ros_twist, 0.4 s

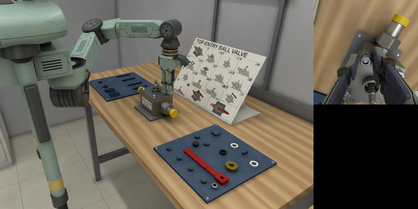R 624 -32 112, 0 0 -100, -89 -45 0, 26. Base. Camera 73 -834 534, 46 76 -46, 85 -52 0

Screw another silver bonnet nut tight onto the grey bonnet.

twist: {linear: {x: 0.002, y: 0.004, z: 0.000}, angular: {x: 0.01, y: -0.01, z: 2.07}}
gripper: {position: 0.026}
cmd_vel: {linear: {x: 0.000, y: 0.000}, angular: {z: 0.000}}
